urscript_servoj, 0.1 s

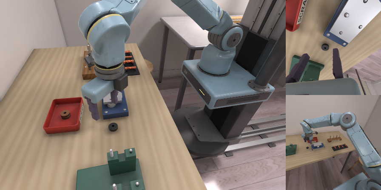R joints -5 53 48 73 -64 84 -104, 600 297 76, 0 0 -100, -72 -70 0, 62. Torso joints 412. Base. Camera 609 643 384, -20 -74 -64, -97 23 4
servoj([-0.0814, 0.9225, 0.8450, 1.2791, -1.1084, 1.4652, -1.8229])
rq_move(35)
set_torso([0.412])
set_base([0.000, 0.000, 0.0000])

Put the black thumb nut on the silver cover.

servoj([-0.0958, 0.9982, 0.9210, 1.2079, -1.2179, 1.5273, -2.2318])
set_torso([0.411])
